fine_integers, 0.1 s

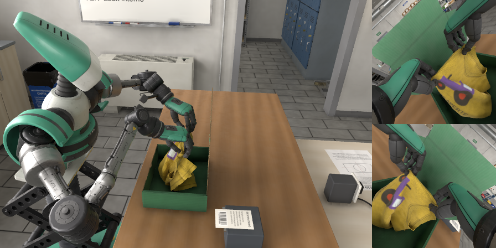R 486 -62 990, 20 12 -97, 89 40 23, 0, tips 19 44 122, 21 61 126, 4 58 126, -12 52 121, -28 54 109. L 486 67 994, 22 -11 -97, -90 37 -25, 0, tips 15 -48 120, 23 -59 126, 3 -57 125, -12 -50 121, -28 -52 109. Base. Camera 589 -933 1597, -9 87 -49, 99 10 1
48602,-6191,98971,16387,25364,3209,45,1885,4411,12164,2062,6063,12647,433,5848,12554,-1243,5210,12130,-2794,5401,10885,48627,6710,99367,-16713,24910,-3267,0,1500,-4761,12025,2316,-5852,12611,309,-5651,12503,-1230,-4978,12146,-2800,-5186,10868,0,0,0

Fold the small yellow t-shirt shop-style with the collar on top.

48181,-6291,102830,16444,25432,3171,0,1709,5613,11623,2012,4523,12097,458,5169,12241,-1244,5205,12132,-2787,5444,10886,48203,6597,103326,-16801,25005,-3259,0,2052,-7692,10163,1929,-3235,11353,481,-4503,11933,-1231,-4972,12147,-2792,-5183,10869,0,-6,-1
